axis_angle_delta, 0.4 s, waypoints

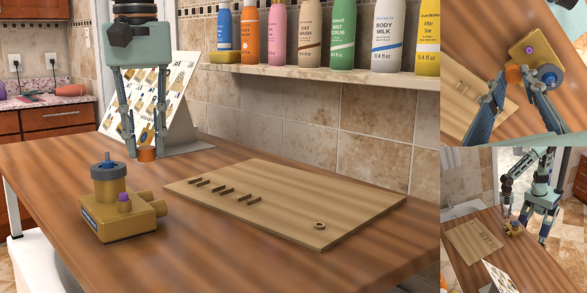R 462 -33 143, 2 0 -100, -64 77 -1, 28. Base. Camera -39 -463 302, 83 49 -25, 50 -86 -2

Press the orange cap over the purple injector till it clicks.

position: -4.1 1.7 -3.4; rotation: 0.01 0.07 -1.00 7.5; gripper: 1.9
base: 0.0 0.0 0.0
